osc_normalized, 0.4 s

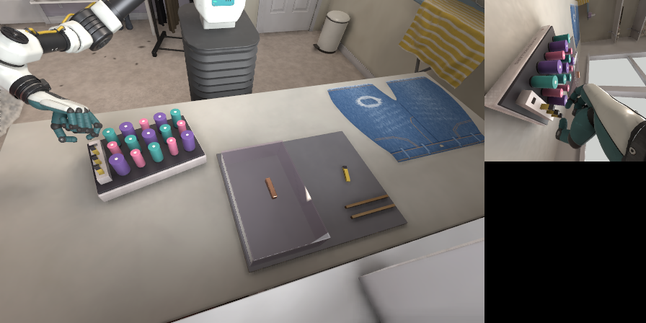R 572 -493 136, 68 4 -73, 1 100 6, 12, tips 17 28 107, 18 65 108, 6 44 69, -10 41 61, -22 40 55. Base. Camera 1042 -223 621, -54 21 -82, 27 96 8

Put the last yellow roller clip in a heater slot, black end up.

[-0.009, -0.104, -0.003, 0.086, 0.397, -0.637, 0.76, 0.000, 0.000, 0.000, 0.000, 0.000, 0.000, 0.000, -0.007, 0.017, 0.000, 0.000, 0.008, 0.000, -0.002, 0.019, 0.000, 0.000, 0.000]
